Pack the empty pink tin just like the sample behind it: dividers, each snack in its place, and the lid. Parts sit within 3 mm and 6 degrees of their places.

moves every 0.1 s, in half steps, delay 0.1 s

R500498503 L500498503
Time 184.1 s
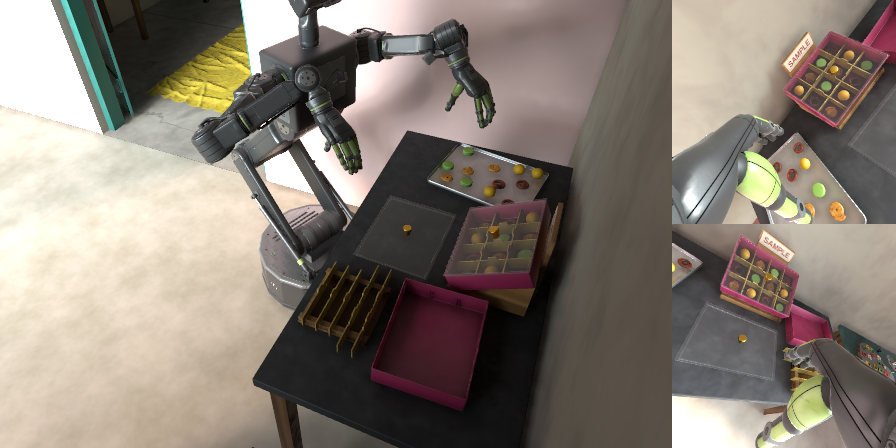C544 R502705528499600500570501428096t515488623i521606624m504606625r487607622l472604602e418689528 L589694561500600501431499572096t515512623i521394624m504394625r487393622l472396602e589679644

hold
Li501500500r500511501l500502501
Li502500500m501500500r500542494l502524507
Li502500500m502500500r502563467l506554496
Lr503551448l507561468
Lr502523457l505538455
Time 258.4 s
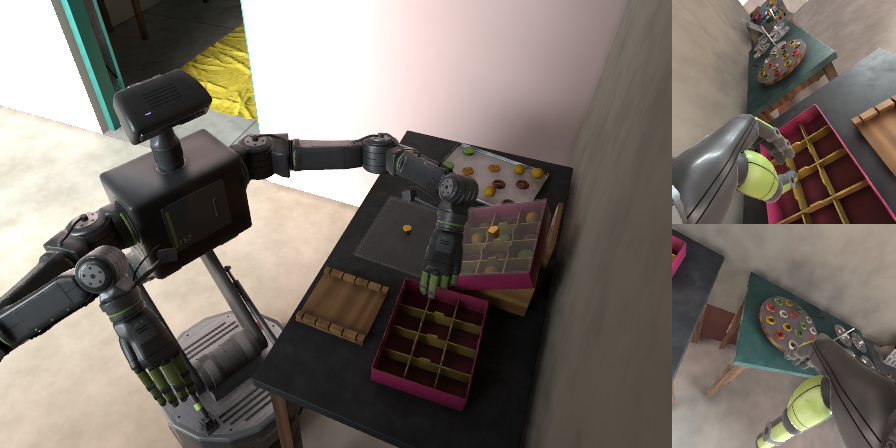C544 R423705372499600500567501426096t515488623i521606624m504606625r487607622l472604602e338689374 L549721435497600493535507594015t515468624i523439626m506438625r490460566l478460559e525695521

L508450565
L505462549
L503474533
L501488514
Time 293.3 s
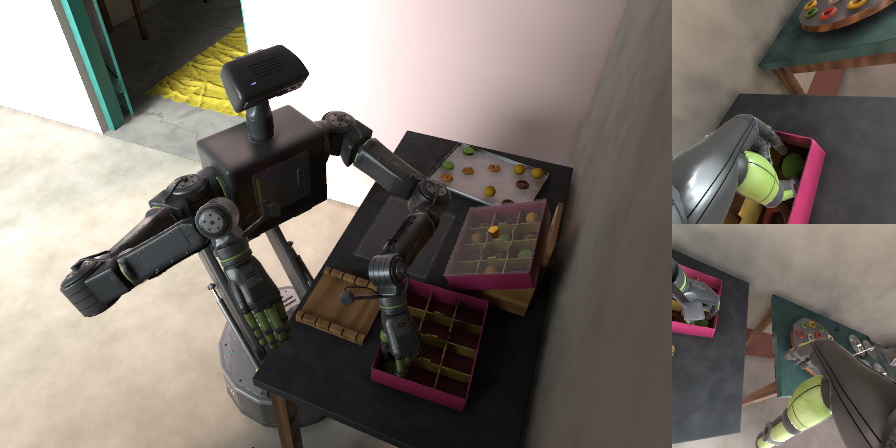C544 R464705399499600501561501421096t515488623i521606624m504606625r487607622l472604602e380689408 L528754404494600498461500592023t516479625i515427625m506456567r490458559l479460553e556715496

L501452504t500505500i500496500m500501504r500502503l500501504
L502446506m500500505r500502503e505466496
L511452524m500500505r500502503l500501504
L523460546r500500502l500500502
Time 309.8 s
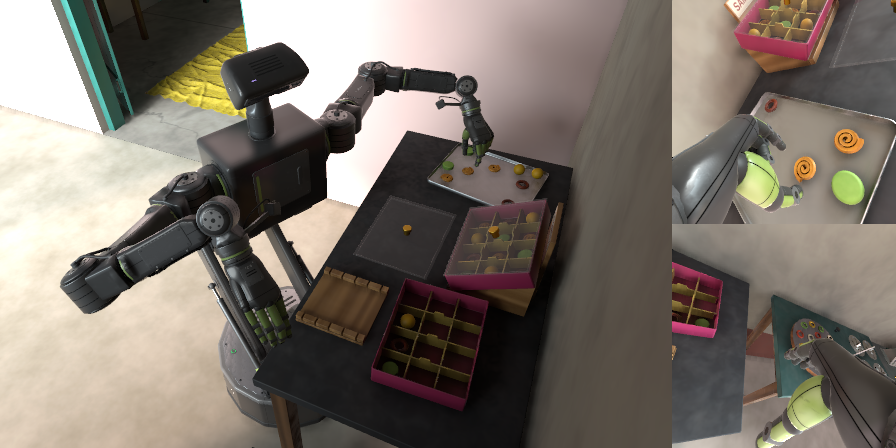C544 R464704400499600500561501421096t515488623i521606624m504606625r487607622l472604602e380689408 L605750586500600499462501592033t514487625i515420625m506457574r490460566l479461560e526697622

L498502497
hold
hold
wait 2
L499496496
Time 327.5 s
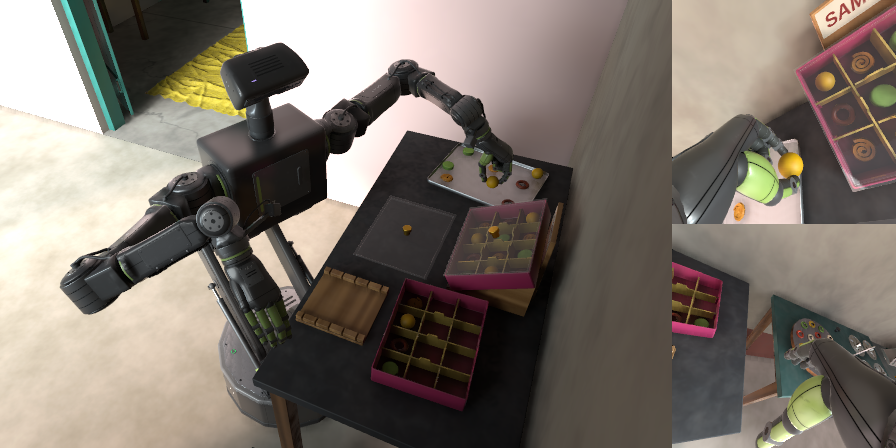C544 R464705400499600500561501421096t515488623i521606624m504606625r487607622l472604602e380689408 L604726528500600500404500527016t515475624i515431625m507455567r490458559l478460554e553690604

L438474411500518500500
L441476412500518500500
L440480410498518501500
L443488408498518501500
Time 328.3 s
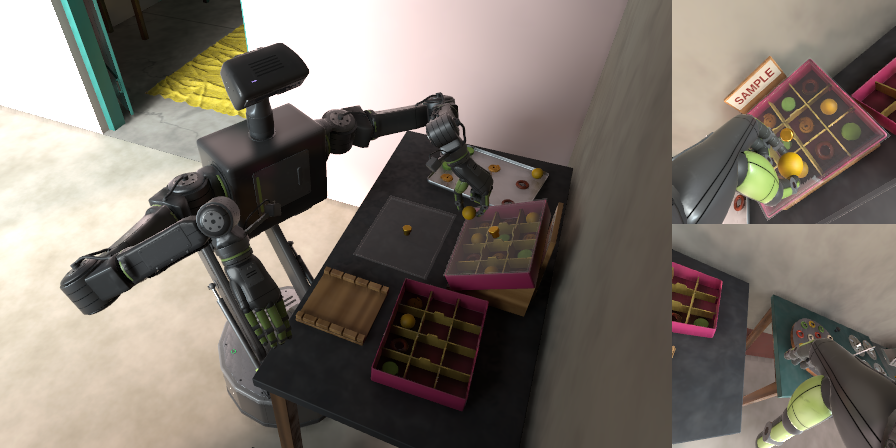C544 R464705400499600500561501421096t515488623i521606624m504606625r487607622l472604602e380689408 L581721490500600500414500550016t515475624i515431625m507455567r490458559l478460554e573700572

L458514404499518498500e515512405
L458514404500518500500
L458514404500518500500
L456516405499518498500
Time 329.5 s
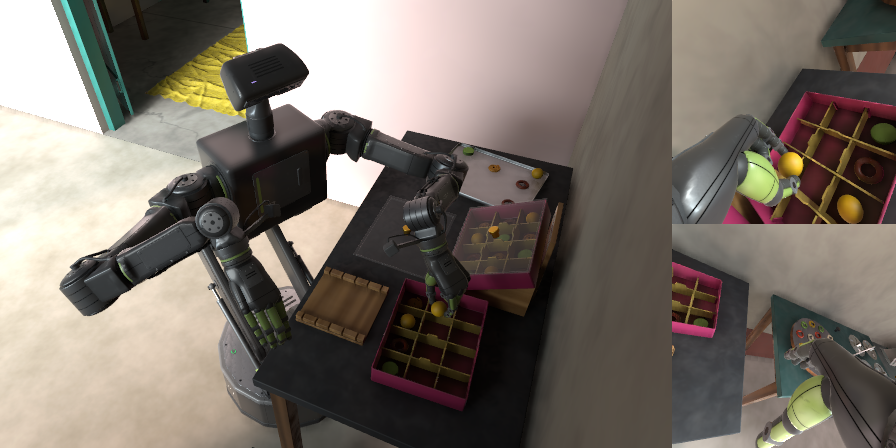C544 R464705399499600500561501421096t515488623i521606624m504606625r487607622l472604602e380689408 L552734420500600501443499582016t515475624i515431625m507455567r490458559l478460554e565707506

L461518408497516500500
L467518419497514500500
L474518437499512498500t499495499
L486518463497508500500
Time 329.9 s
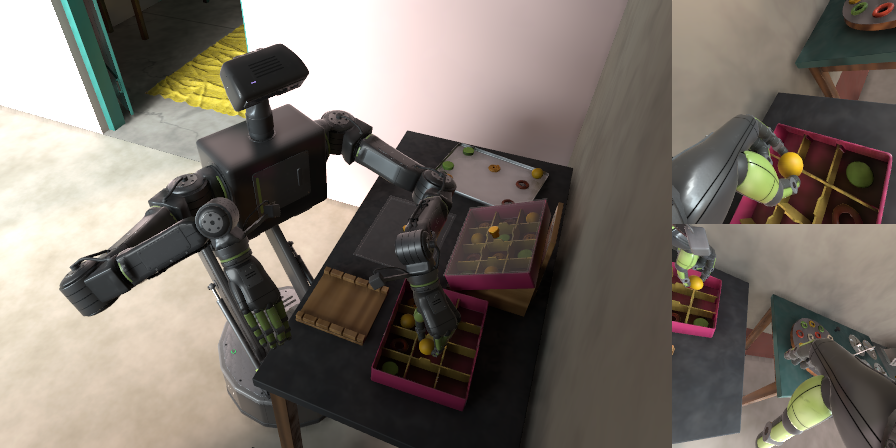C544 R464705399499600501561501421096t515488623i521606624m504606625r487607622l472604602e380689408 L544739401500600501454499589016t515475624i515431625m507455567r490458559l478460554e554708492

L495516484
L500510497
hold
hold
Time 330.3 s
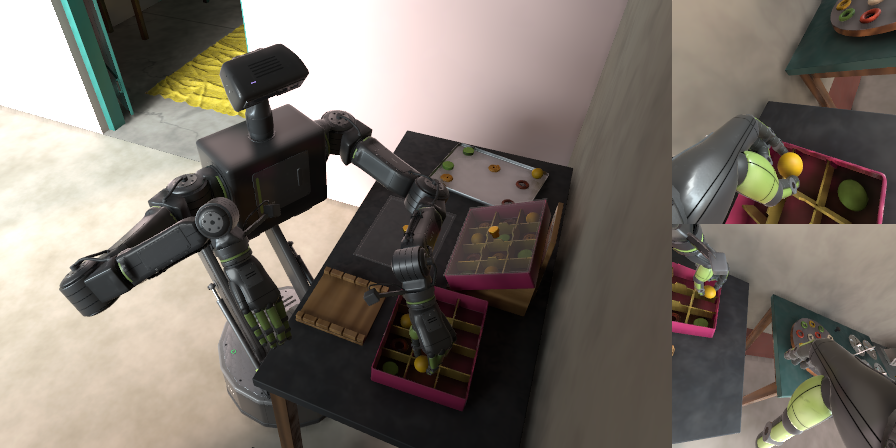C544 R464705400499600500561501421096t515488623i521606624m504606625r487607622l472604602e380689408 L543742397500600500456500590016t514474624i515431625m507455567r490458559l478460554e553709491

hold
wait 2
L501498504
L503498508
hold
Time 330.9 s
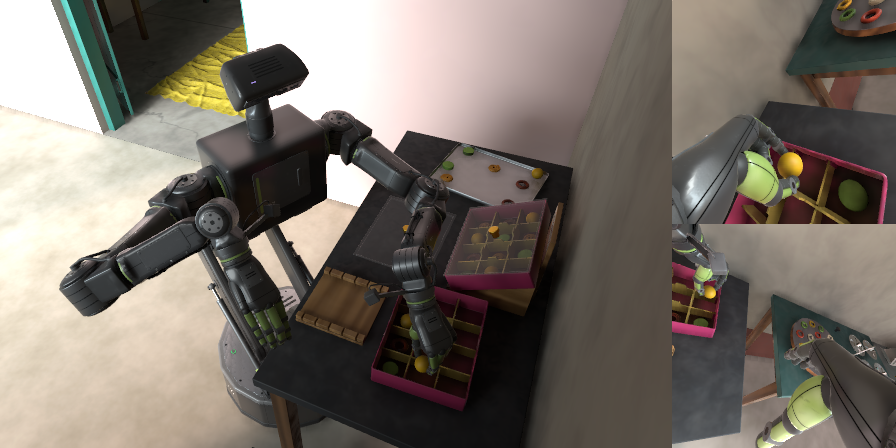C544 R464705399499600501561501421096t515488623i521606624m504606625r487607622l472604602e380689408 L543742397500600500456500590016t514474624i515431625m507455567r490458559l478460554e553709492

Lt501495499
hold
hold
L500510503
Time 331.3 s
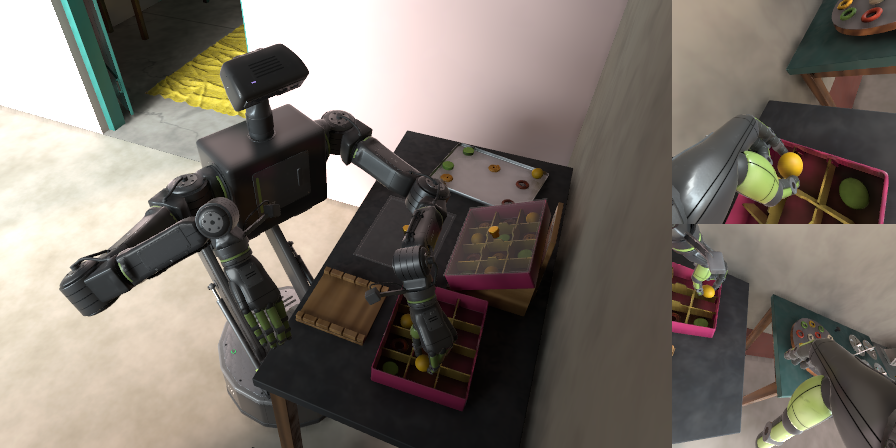C544 R464705400499600501561501421096t515488623i521606624m504606625r487607622l472604602e380689408 L543742397500600500456500590017t515475624i515431625m507455567r490458559l478460554e553709492

L498524504
L500534503
L500536503500502500500e500514503
L500540503e500514503
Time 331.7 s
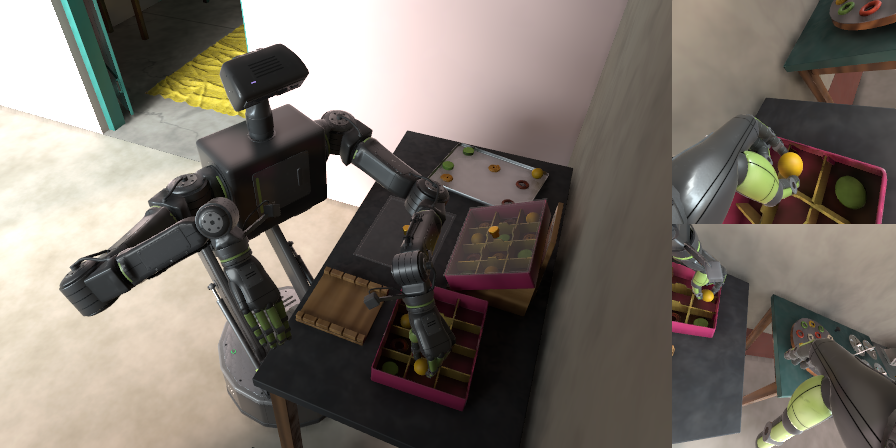C544 R464705400499600501561501421096t515488623i521606624m504606625r487607622l472604602e380689408 L543748397500600500456500590017t515475624i515431625m507455567r490458559l478460554e553712493

L501538502
L501530502
L500520503
L500508503
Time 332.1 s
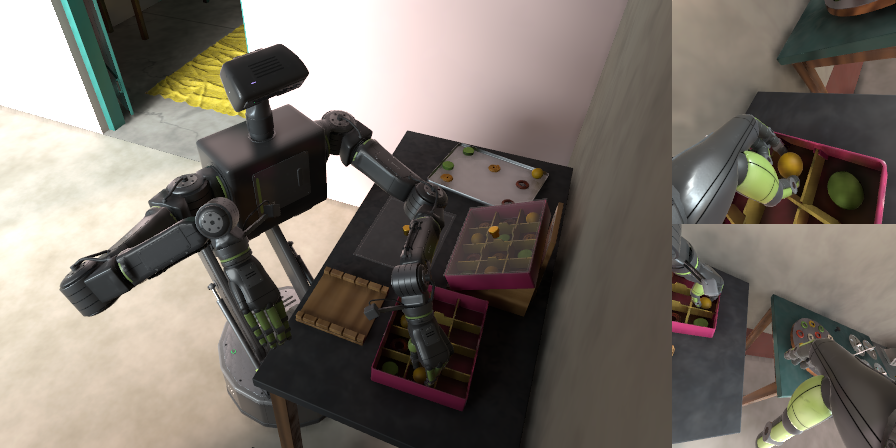C544 R464705399499600501561501421096t515488623i521606624m504606625r487607622l472604602e380689408 L543756397500600500457500590017t515475624i515431625m507455567r490458559l478460554e553716493

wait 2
Lt501496499i501504499
L500496503t500499500i500501500
Lt500501500i500499500
L500492503t500503500i500497500
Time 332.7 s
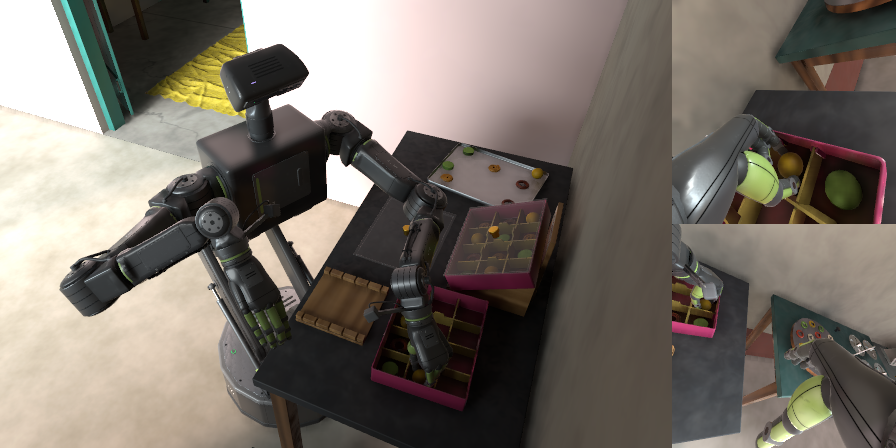C544 R464705399499600501561501421096t515488623i521606624m504606625r487607622l472604602e380689408 L543757397500600500457500590018t515475624i515430625m507455567r490458559l478460554e553716493

L500478503
L501464504m500500501r500500501l500500501
L501454504t500509500i500492500m500501504r500500502l500501502
L501450507m500501505l500501504
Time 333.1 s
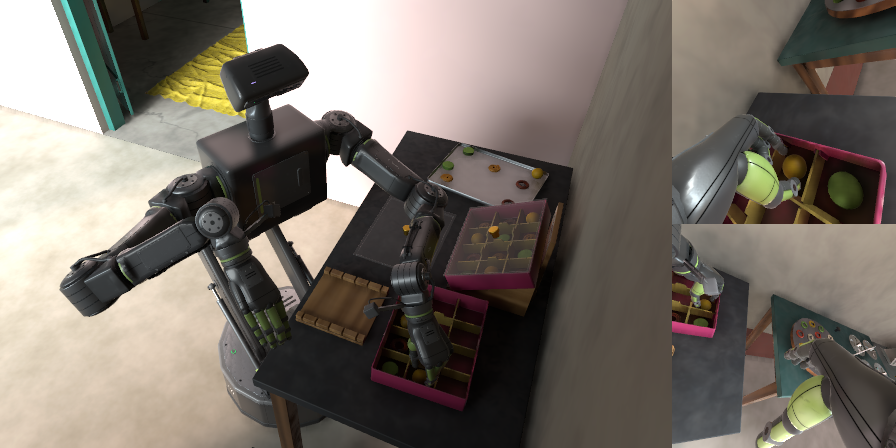C544 R464705399499600501561501421096t515488623i521606624m504606625r487607622l472604602e380689408 L543752397500600500457500590022t515478624i515428625m507456567r490458560l478460554e554713493

L507454525m499501505r500500502l501501504
L516462546m499500504r500500502
L524466570
L528464587500502500500r500500502l500500501e553492568
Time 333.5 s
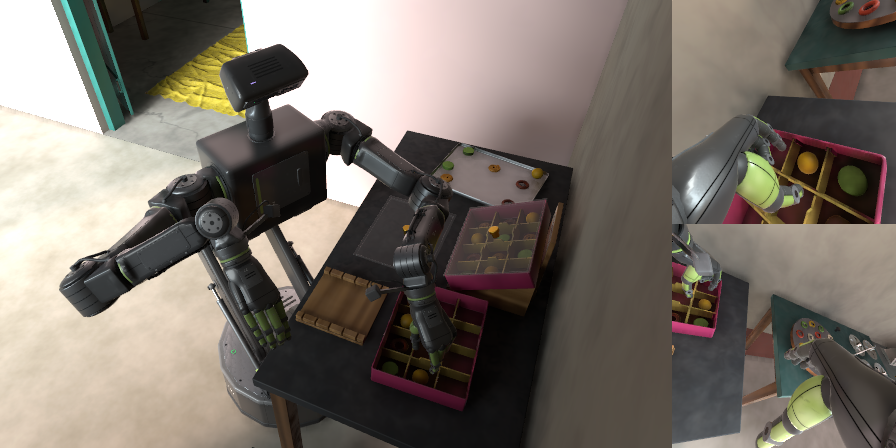C544 R464705399499600501561501421096t515488623i521606624m504606625r487607622l472604602e380689408 L544743402500600500457500590032t515486624i515421625m506457573r490458562l479461558e557711496

L530466596e552486573
L531466598501504502500r500500502e547492580
L532466599r500501501e541494582
L532470599r500501501e537492586
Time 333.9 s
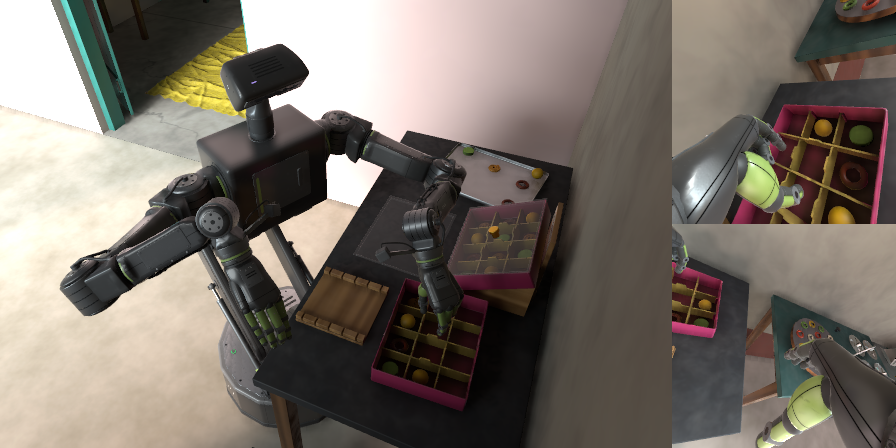C544 R464705400499600501561501421096t515488623i521606624m504606625r487607622l472604602e380689408 L552735425500600499458501591033t515486624i515421625m506456574r490458565l479461559e571709518

L535472600503502500500r500501501
L535472600503504500500
L533472601501504502500
L535474600500504500500
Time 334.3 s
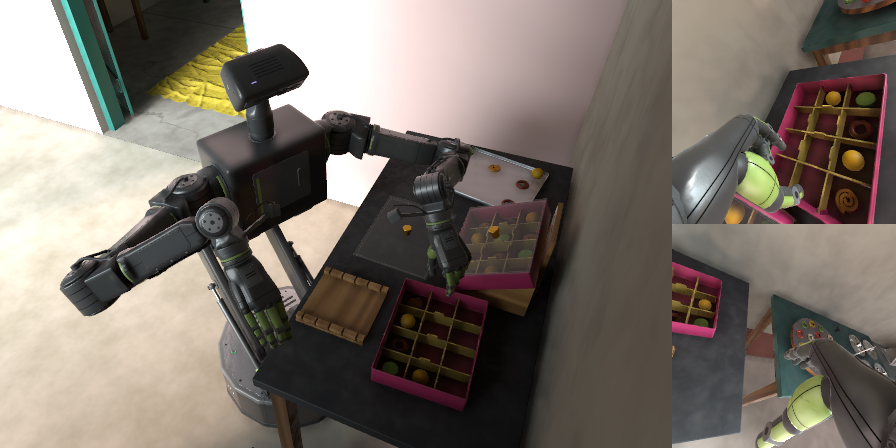C544 R464705400499600501561501421096t515488623i521606624m504606625r487607622l472604602e380689408 L559729447500600500460500592033t515486624i515421625m506456574r490460566l479461559e576707539

L536478598
L538480600501502502500
L538482600501504502500
L538486600
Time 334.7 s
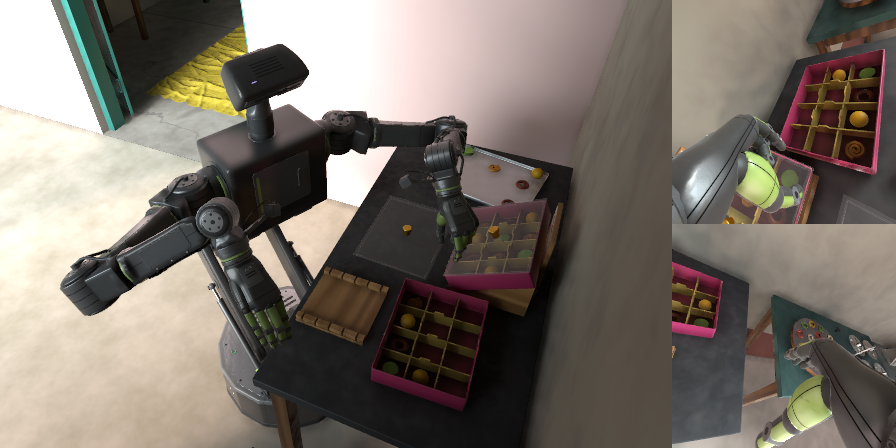C544 R464705400499600501561501421096t515488623i521606624m504606625r487607622l472604602e380689408 L566725466500600500462500592033t515486624i515421625m506456574r490460566l479461559e577705557

L539490599500504500500
L541494598500504500500
L544500598500504500500
L545506597500504500500
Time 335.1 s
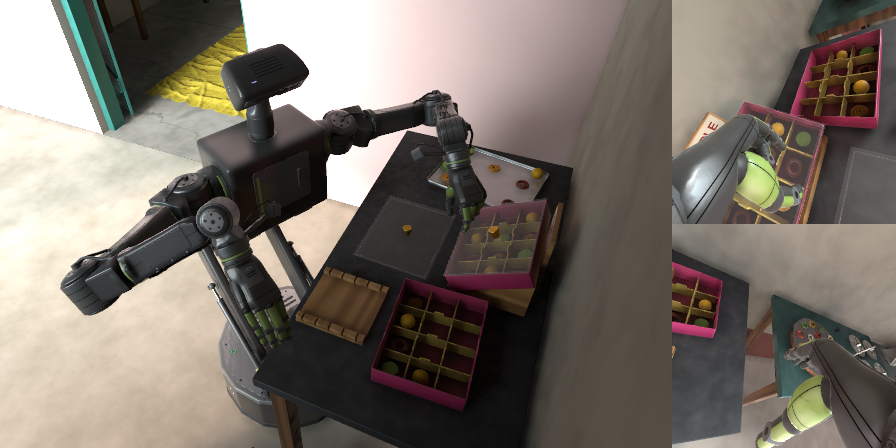C544 R464705400499600501561501421096t515488623i521606624m504606625r487607622l472604602e380689408 L576723491500600500465500594033t515486624i515421625m506456574r490460566l479461559e566696589

L548512594
L550520593e434464575
L550522593500498500500
L550522593
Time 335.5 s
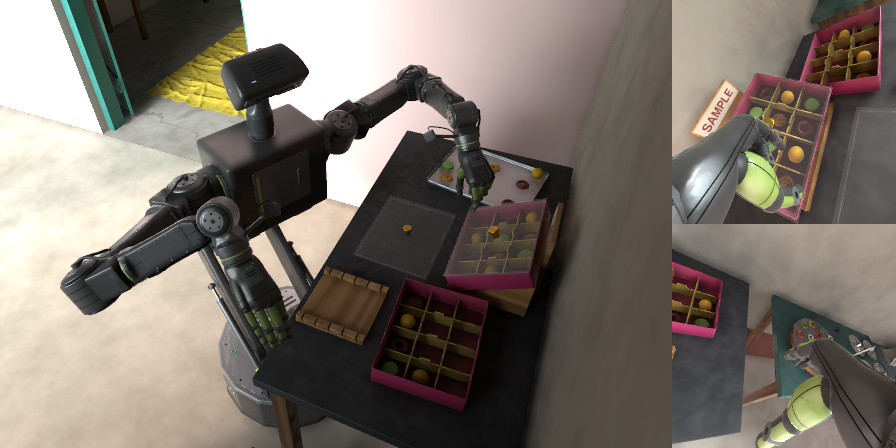C544 R464705400499600500561501421096t515488623i521606624m504606625r487607622l472604602e380689408 L586726512500600500466500594033t515486624i515421625m506456574r490460566l479461559e551688606

L549522591502498499500
L550520590502498499500
L549520589
L549522591502498499500
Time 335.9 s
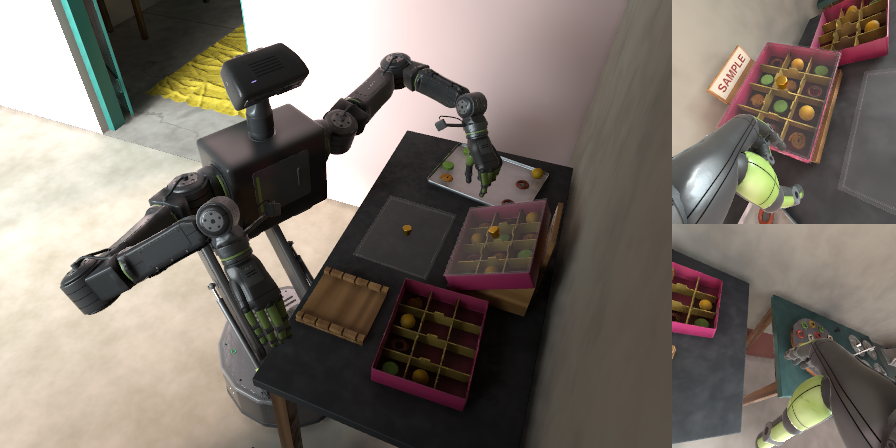C544 R464705400499600500561501421096t515488623i521606624m504606625r487607622l472604602e380689408 L597731533500600499465500594033t515486624i515421625m506456574r490460566l479461559e541685613

L549522591
L549522591e487514510
L547522590503498500500e497518505
L549524589
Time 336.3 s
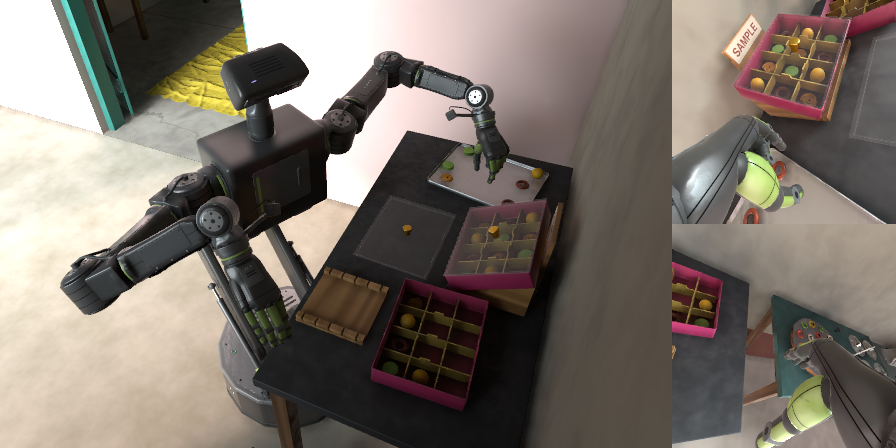C544 R464705400499600500561501421096t515488623i521606624m504606625r487607622l472604602e380689408 L607736554500600500464500593033t515486624i515421625m506456574r490460566l479461559e538687615

L549524589
L547524590502498499500
L548524587
L545524584
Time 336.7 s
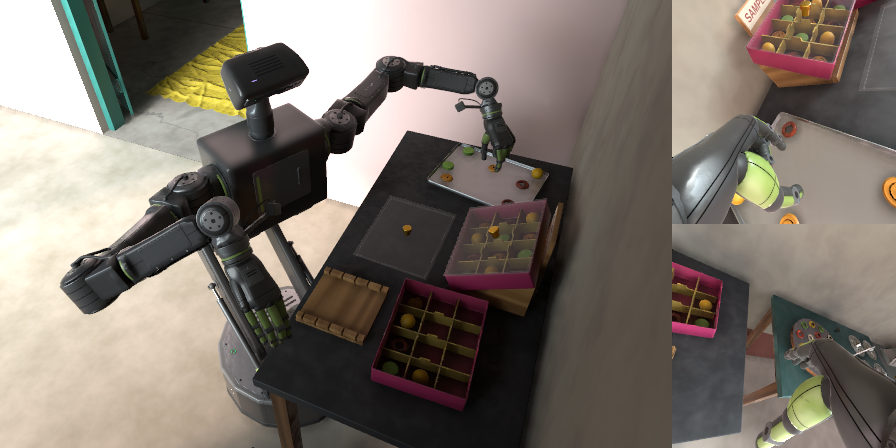C544 R464705400499600500561501421096t515488623i521606624m504606625r487607622l472604602e380689408 L618742574500600500462500593033t515486624i515421625m506456574r490460566l479461559e541691614

L538522572
L530522555502498499500
L517520532
L504518512
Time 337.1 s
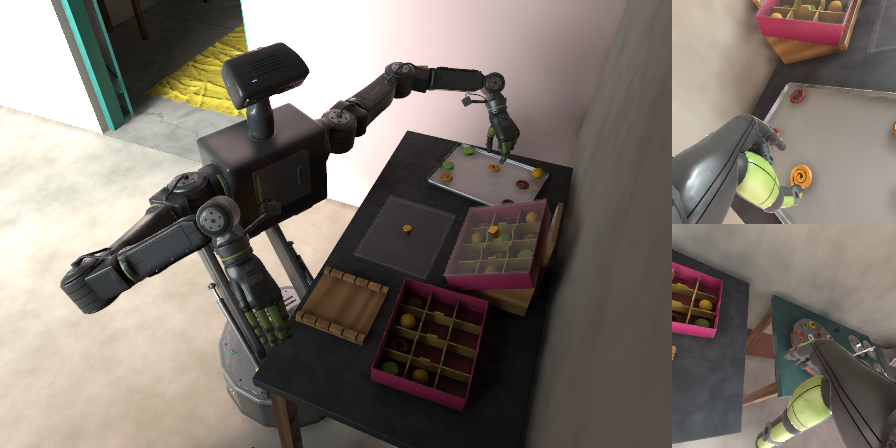C544 R464704400499600500561501421096t515488623i521606624m504606625r487607622l472604602e380689408 L626748589500600500462500592033t515486624i515421625m506456574r490460566l479461559e547693610

L500510503
L499502498
hold
hold
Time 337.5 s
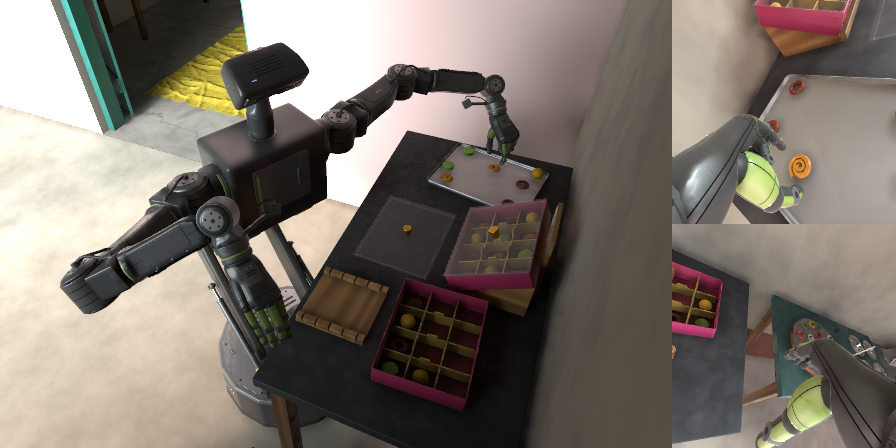C544 R464705400499600500561501421096t515488623i521606624m504606625r487607622l472604602e380689408 L626750590500600500462500592033t515486624i515421625m506456574r490460566l479461559e547694610

hold
hold
L499498496
L498498494
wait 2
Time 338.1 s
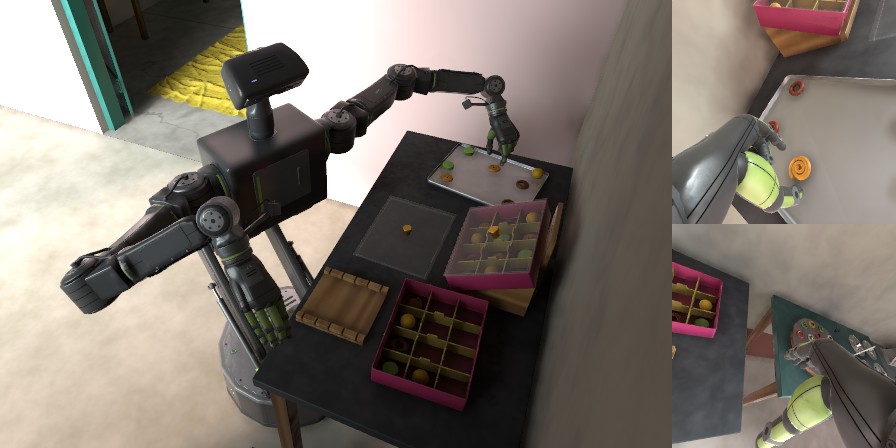C544 R464705400499600500561501421096t515488623i521606624m504606625r487607622l472604602e380689408 L626750589500600500462500592033t515486624i515421625m506456574r490460566l479461559e547694610

L499510496
L501524494
L502530496
L500528497
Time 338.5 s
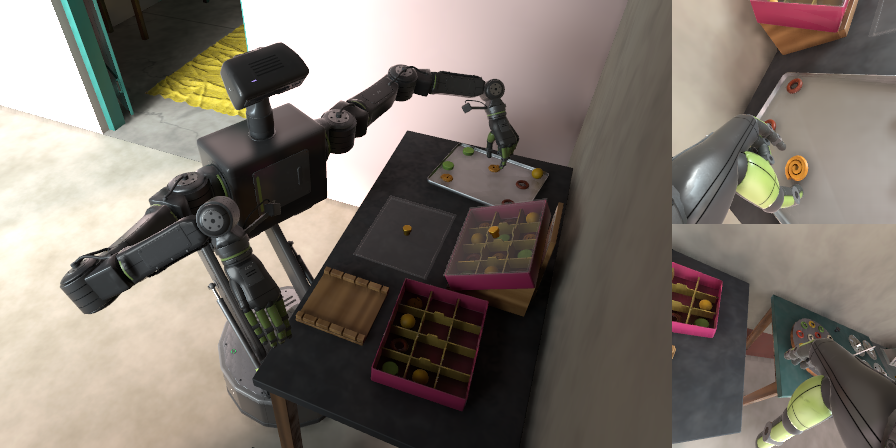C544 R464705400499600500561501421096t515488623i521606624m504606625r487607622l472604602e380689408 L626755588500600500462500592033t515486624i515421625m506456574r490460566l479461559e548695609

L500520497
L499512498
L499504498
hold
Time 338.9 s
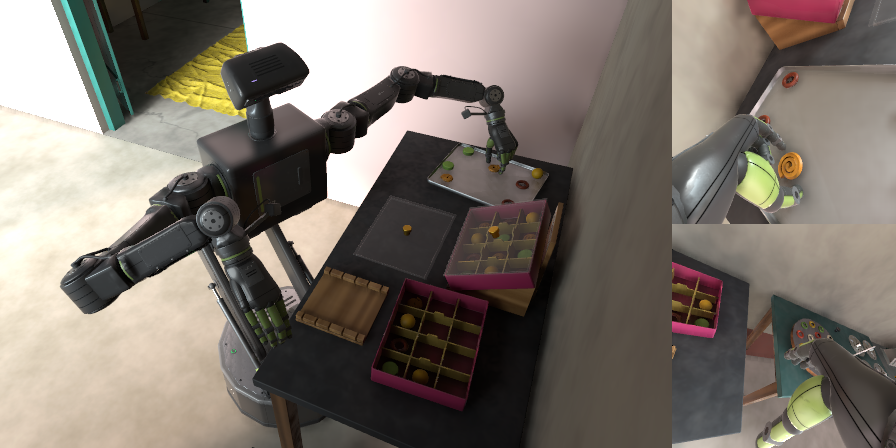C544 R464705400499600500561501421096t515488623i521606624m504606625r487607622l472604602e380689408 L627759588500600500462500592033t515486624i515421625m506456574r490460566l479461559e548695609

hold
L499500498
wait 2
Lt500495500i500505500
hold
L499500498i500505500
Lt500495500i500505500
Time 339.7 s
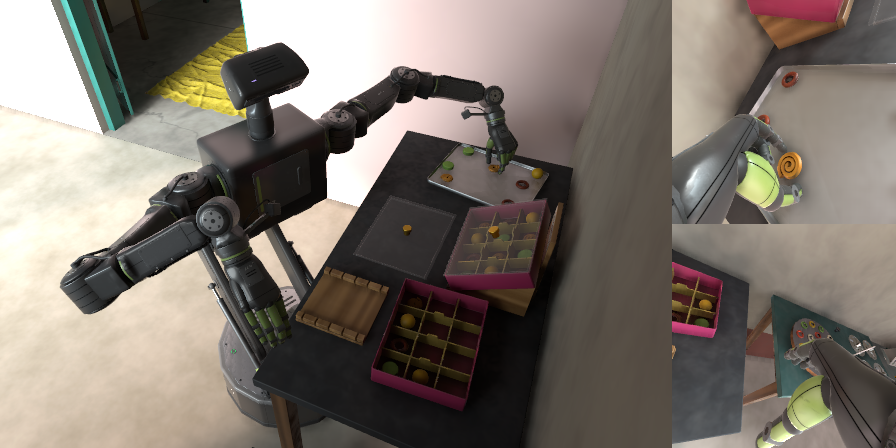C544 R464705400499600500561501421096t515488623i521606624m504606625r487607622l472604602e380689408 L627759588500600500462500592028t515484624i515424625m506456574r490460566l479461559e549695609

L499500498i500505500
Lt500495500i500505500
Lt500495500i500506500
Lt500499500i500501500
Lt501495499i501505499m500500499l500500499
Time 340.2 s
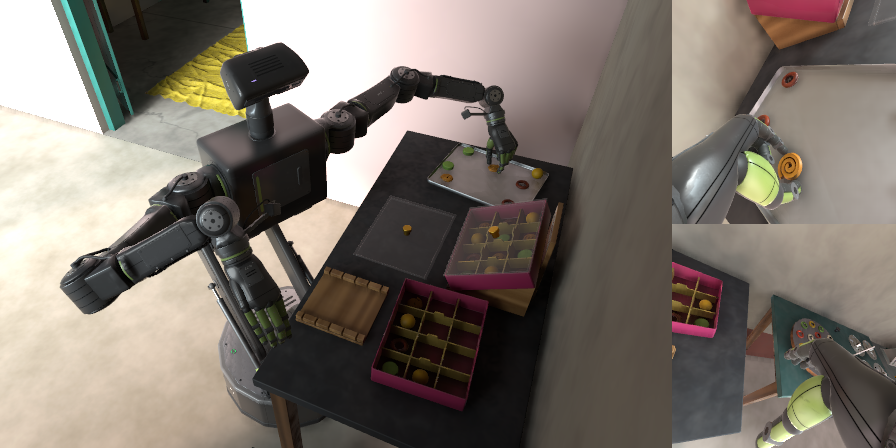C544 R464705400499600500561501421096t515488623i521606624m504606625r487607622l472604602e380689408 L627759588500600500462500592024t515481625i515428626m506457574r490460566l479461559e549695609

Lt501494499i501506499m500500497r500500497l501500498
Lt501493499i501508499l501500497
Li500507499m500500497r500500497
Lm500500497r500500497l500500498
hold
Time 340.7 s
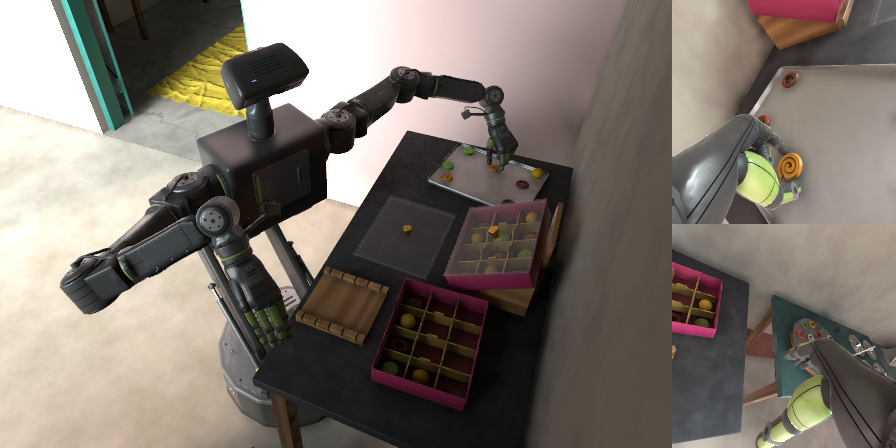C544 R464705400499600500561501421096t515488623i521606624m504606625r487607622l472604602e380689408 L627759588500600500462500592023t515480624i515429626m506456569r491460561l479461556e549695609

Lm500500497r500499498l500499498
L499498498
L499484498
L498468497r499499499l500499499
L489456483
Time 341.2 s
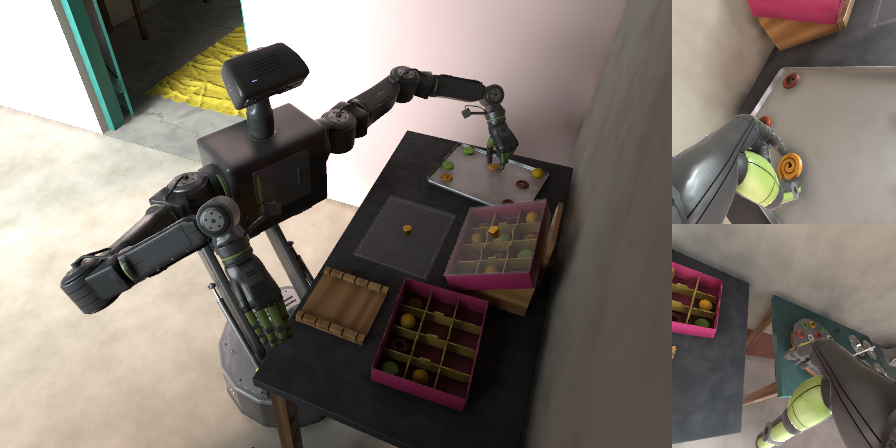C544 R464704400499600500561501421096t515488623i521606624m504606625r487607622l472604602e380689408 L627756588500600500462500592023t515480624i515429626m506456567r490459560l479460554e548695609

L479452466500502500500
L468452443500504500500
L461454424500506500500
L456456415498506501500
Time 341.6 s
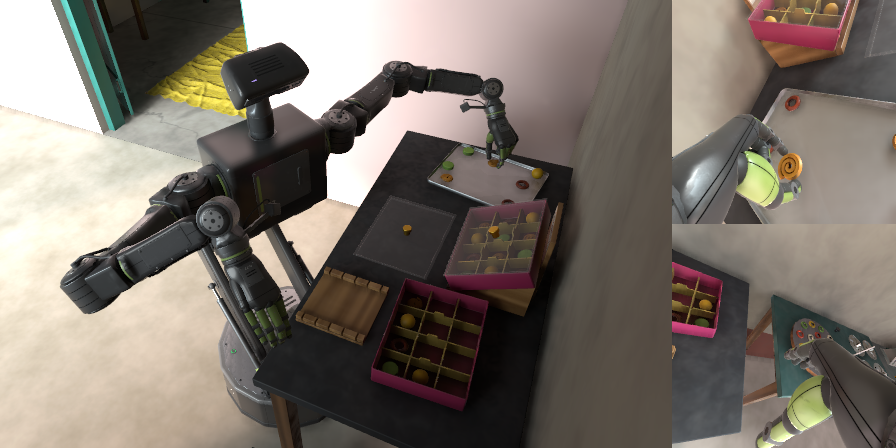C544 R464704400499600500561501421096t515488623i521606624m504606625r487607622l472604602e380689408 L622747579500600500464500593023t515480624i515429626m506456567r490458559l478459554e544692612

L455460413498506501500
L454464412500508500500
L453466410500508500500
L454466409498508501500
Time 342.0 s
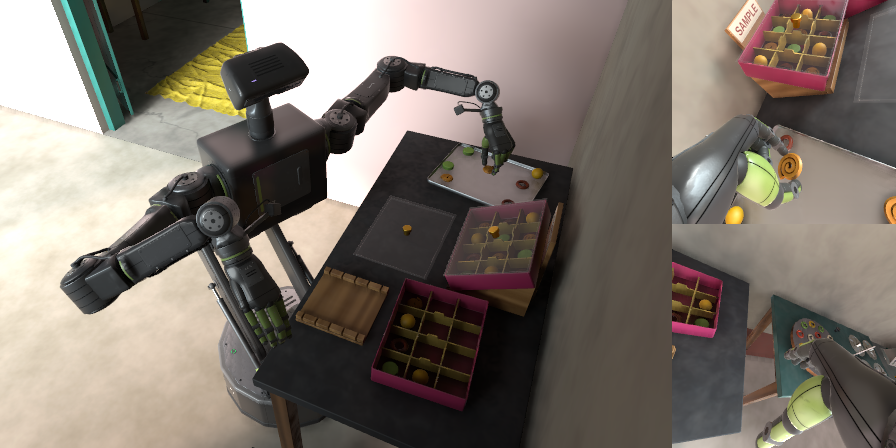C544 R464705400499600500561501421096t515488623i521606624m504606625r487607622l472604602e380689408 L611738557500600501470499595023t515480624i515429626m506456567r490458559l478459554e540689614

L454468409498508501500
L453470407498508501500t499493499m500499499
L453470407498508501500
L453472407500508500500
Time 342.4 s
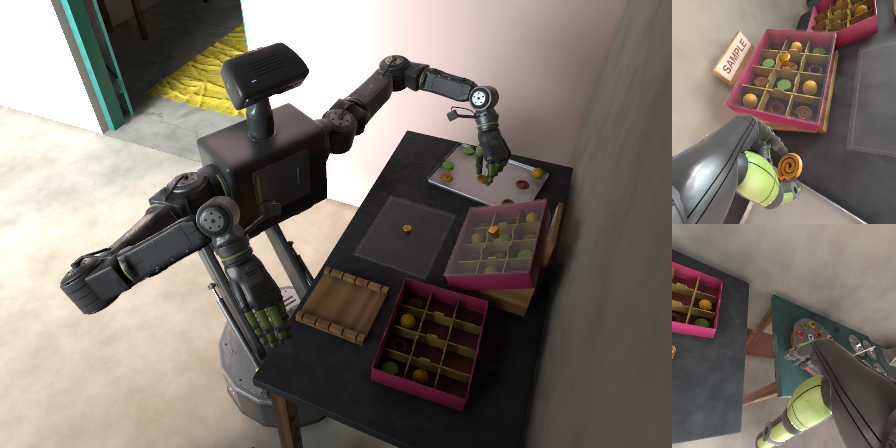C544 R464705400499600500561501421096t515488623i521606624m504606625r487607622l472604602e380689408 L601731537500600500475500597023t514480624i515429626m506456566r490458559l478459554e544688611

L452474406500510500500
L453478405498512501500
L456482405498512501500
L458486404500514500500
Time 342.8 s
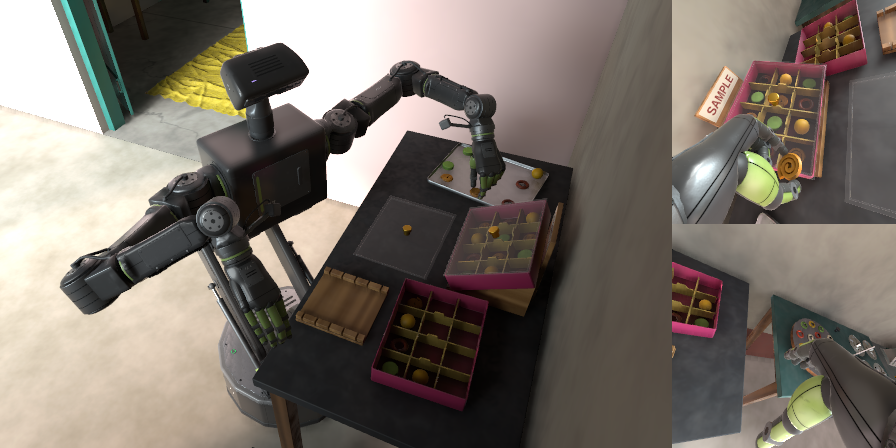C544 R464705400499600500561501421096t515488623i521606624m504606625r487607622l472604602e380689408 L592727518500600500482500598023t514480624i515429626m506455566r490458559l478459554e551689606

L458490404499514498500
L458496404497510500500
L458498404500506500500
L455498403500498500500
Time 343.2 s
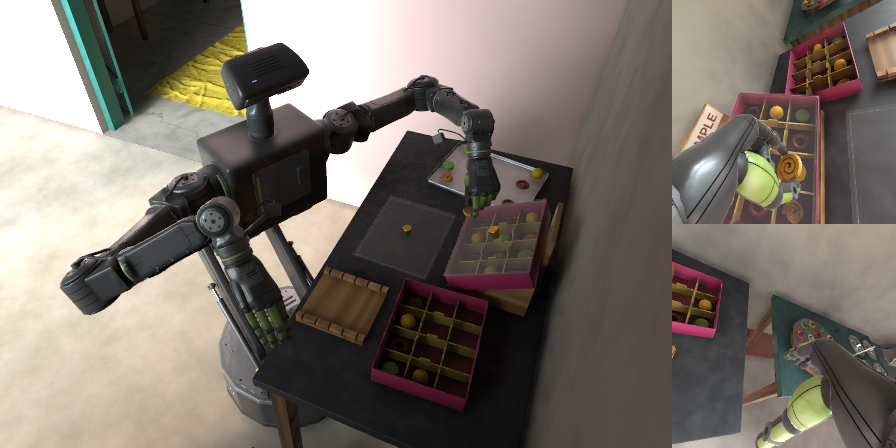C544 R464705400499600500561501421096t515488623i521606624m504606625r487607622l472604602e380689408 L584726497500600500491500600023t514480624i515429626m506455566r490458559l478459554e563694593

L456494405500488500500
L455494406500486500500
L455498406500486500500e532514404
L455502406500486500500
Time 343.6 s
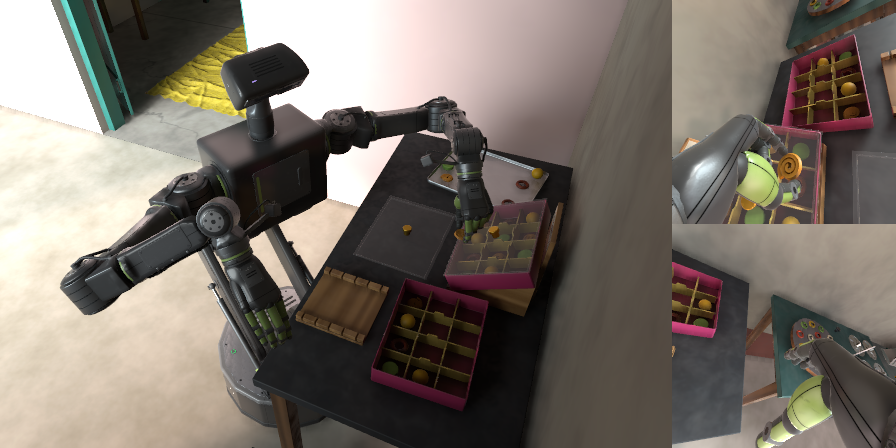C544 R464705400499600500561501421096t515488623i521606624m504606625r487607622l472604602e380689408 L573726472500600501482499598023t514480624i515429626m506455566r490458559l478459554e575701567

L457502406499488498500
L456506405499488498500
L459508405498488501500
L459510405498490501500
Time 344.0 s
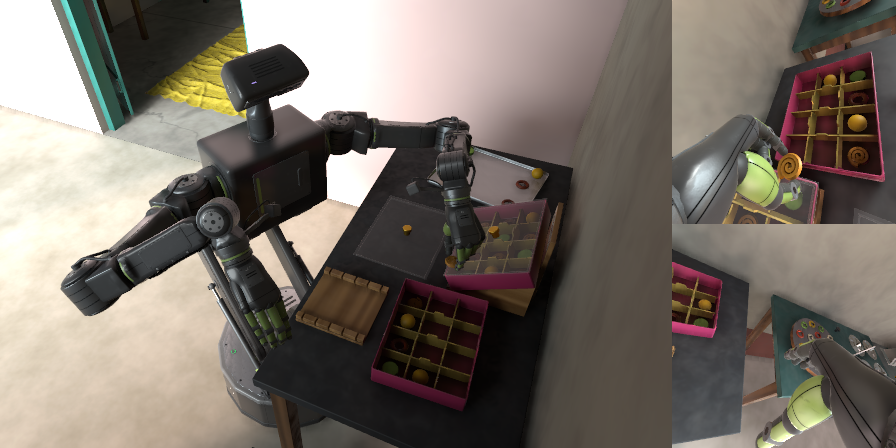C544 R464705400499600500561501421096t515488623i521606624m504606625r487607622l472604602e380689408 L564728451499600500472499596023t514480624i515429626m506455566r490458559l478459554e577704544

L459512408499492498500
L459514408499492498500t502494499
L461518408499490498500
L463526410499490498500e466502407
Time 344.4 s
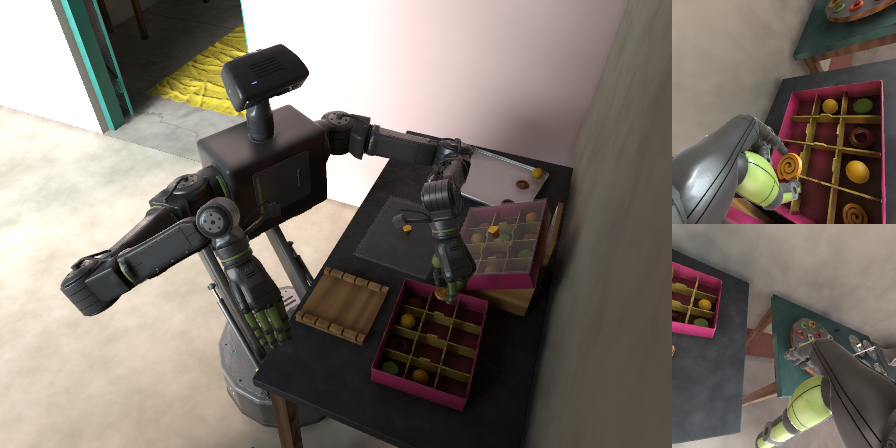C544 R464705400499600500561501421096t515488623i521606624m504606625r487607622l472604602e380689408 L556731430500600500466500594023t515480624i515429626m506455566r490458559l478459554e573705521

L463532414499492498500e462504416
L471540431498494501500e466512437
L480544452498496501500t499494499
L489540476
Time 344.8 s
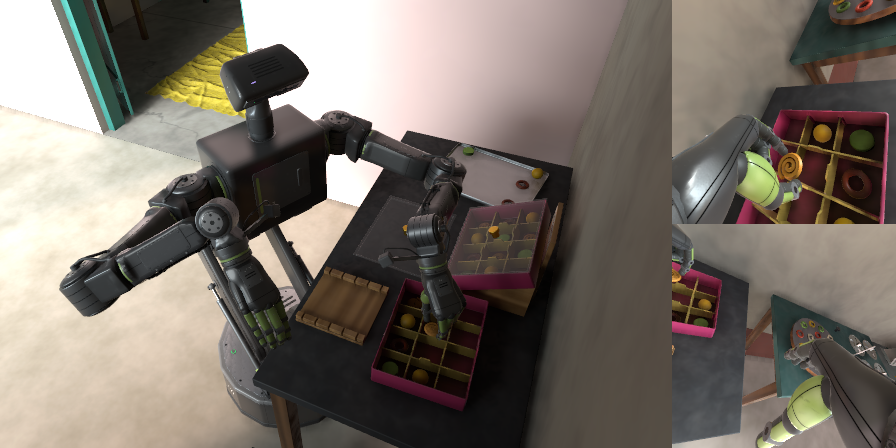C544 R464705399499600501561501421096t515488623i521606624m504606625r487607622l472604602e380689408 L550739414499600501461499592023t516480624i515429626m506455566r490458559l478459554e567706508

L498528494
L501516502
hold
hold
